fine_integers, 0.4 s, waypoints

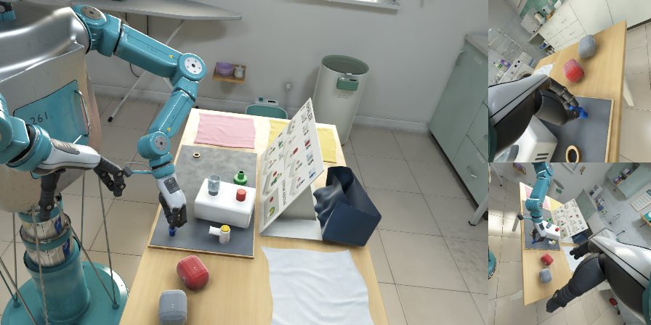R 426 -250 407, 0 0 -100, 44 90 0, 96, tips 15 -12 123, 21 106 124, 4 106 125. L 412 73 65, 0 0 -100, -92 40 0, 4, tips 15 -38 124, 24 -56 125, 7 -57 125. Camera 818 -625 871, -24 77 -59, 92 37 10
42646,-24994,40728,7108,30571,64,9600,1503,-1203,12307,2118,10565,12424,407,10633,12533,41166,7284,6458,17169,-26259,-2,365,1541,-3799,12406,2392,-5593,12549,652,-5736,12548

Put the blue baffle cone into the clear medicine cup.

42646,-24987,40728,7107,30571,65,9600,1500,-1198,12309,2123,10560,12426,403,10630,12534,41733,8812,12602,17698,-25909,15,0,1645,-4575,12117,2295,-5188,12447,573,-5310,12317
